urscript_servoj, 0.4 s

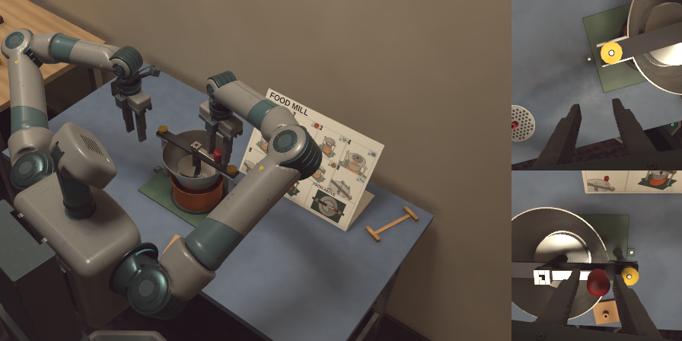R joints 122 11 -105 98 122 -75 79, 527 52 240, -1 6 -100, 0 -100 -6, 49. L joints 117 62 -94 131 -67 96 -110, 421 302 227, 0 -1 -100, 0 -100 1, 47. Torso joints 620. Base. Camera -331 -862 1498, 51 46 -73, 70 -72 4
servoj([2.1244, 0.1843, -1.8403, 1.7034, 2.1221, -1.3147, 1.3836]) # right
rq_move(157) # right
servoj([2.0411, 1.0889, -1.6381, 2.2943, -1.1768, 1.6829, -1.9190]) # left
rq_move(161) # left
set_torso([0.620])
set_base([0.000, 0.000, 0.0000])

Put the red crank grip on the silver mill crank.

servoj([2.1255, 0.1871, -1.8400, 1.7087, 2.1218, -1.3136, 1.3859]) # right
set_base([0.000, 0.000, -0.0003])
